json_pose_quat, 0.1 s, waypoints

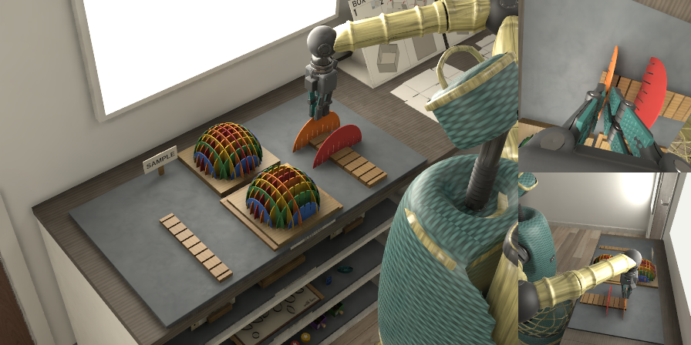R 708 -175 881, -1 -1 -100, -100 -5 1, 10. Base. Camera -450 907 2063, 59 -44 -67, -60 -80 0
{"arm": {"position": [0.708, -0.175, 0.881], "rotation": [0.007, 0.725, -0.689, -0.002], "gripper": 0.010}, "base": [0.000, 0.000, 0.000]}

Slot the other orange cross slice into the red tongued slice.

{"arm": {"position": [0.708, -0.174, 0.877], "rotation": [0.005, 0.728, -0.685, -0.002], "gripper": 0.000}}
